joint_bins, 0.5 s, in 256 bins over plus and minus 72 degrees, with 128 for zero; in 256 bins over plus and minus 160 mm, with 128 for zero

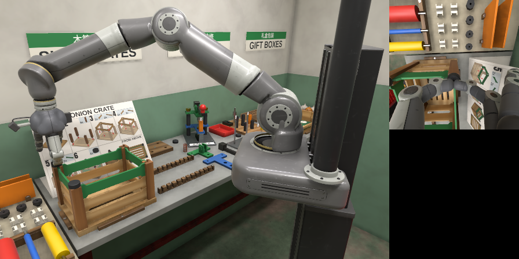R joints -4 50 23 67 -42 79 40, 721 191 174, 1 0 -100, 81 -59 1, 0, tips 0 -12 157, 30 119 162, 0 8 159, -30 123 159. Torso joints 762. Base. Camera 54 801 570, 29 -89 -34, -95 -31 0

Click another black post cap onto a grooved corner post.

128 130 128 128 128 126 129 0 128 132 126 128 117 137 128 123 125 128 118 137 128 128 128 128
